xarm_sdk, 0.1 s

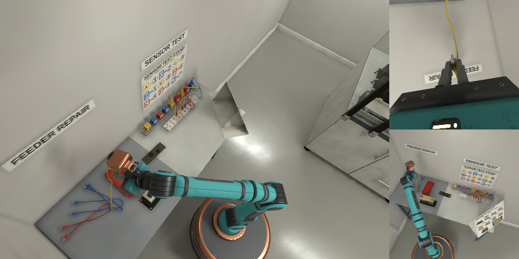R 631 414 452, 82 27 -50, -31 95 0, 13. Camera 302 538 1339, 22 -48 -85, -77 -62 15
arm.set_servo_cartesian([631.2, 413.8, 452.2, -179.9, 59.8, -161.9])
arm.set_gripper_position(101)

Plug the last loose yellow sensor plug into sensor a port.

arm.set_servo_cartesian([631.1, 413.8, 452.3, -179.9, 59.8, -161.9])
arm.set_gripper_position(0)
